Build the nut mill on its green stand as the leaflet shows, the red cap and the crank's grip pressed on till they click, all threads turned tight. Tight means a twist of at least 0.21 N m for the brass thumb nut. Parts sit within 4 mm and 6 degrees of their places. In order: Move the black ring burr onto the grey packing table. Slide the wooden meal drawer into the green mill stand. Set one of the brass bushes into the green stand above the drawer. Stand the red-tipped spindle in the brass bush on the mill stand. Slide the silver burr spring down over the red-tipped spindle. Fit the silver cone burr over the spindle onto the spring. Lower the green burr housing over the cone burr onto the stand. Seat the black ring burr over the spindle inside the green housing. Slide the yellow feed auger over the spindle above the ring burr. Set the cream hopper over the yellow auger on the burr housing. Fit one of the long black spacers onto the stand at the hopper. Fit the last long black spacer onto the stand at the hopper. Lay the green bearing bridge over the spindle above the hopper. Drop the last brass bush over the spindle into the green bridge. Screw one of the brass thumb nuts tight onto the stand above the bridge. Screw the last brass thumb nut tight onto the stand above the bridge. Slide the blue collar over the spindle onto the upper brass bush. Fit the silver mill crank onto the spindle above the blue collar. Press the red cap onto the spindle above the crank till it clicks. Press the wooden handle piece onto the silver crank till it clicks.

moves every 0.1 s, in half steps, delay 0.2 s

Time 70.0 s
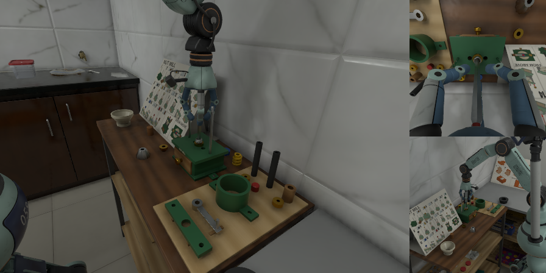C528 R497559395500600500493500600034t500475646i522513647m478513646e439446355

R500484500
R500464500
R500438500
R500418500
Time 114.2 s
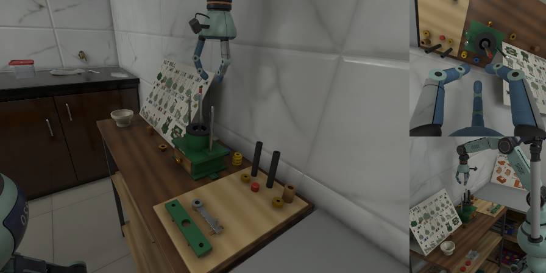C528 R510528395499600500446499584035t500475647i522512647m478513646e439445352

R541574500500450498500
R537594499500454498500
R535604499500452498500
R533608500500452500500
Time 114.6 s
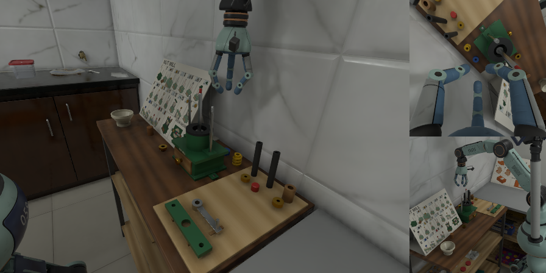C528 R520541395500600500415500552035t500475647i522513646m478513646e448455355

R533604500500454500500
R529602499500458498500
R525592499500466498500
R515568499500480498500
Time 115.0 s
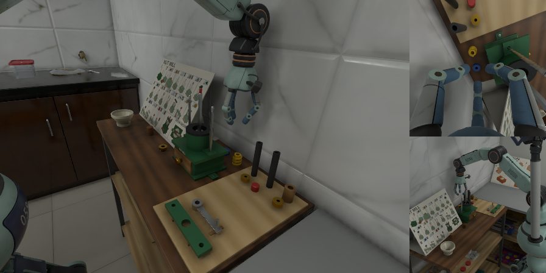C528 R527564395499600500402499519035t500475647i522513646m478513646e458468358

R504542501
R500520500
hold
R500500500
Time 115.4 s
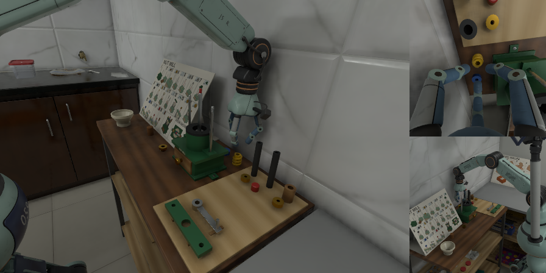C528 R529577395499600500400499506035t500475647i522513646m478513646e461475359

hold
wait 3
R500514500500504500500
R498528500500508500500
R498540500500506500500
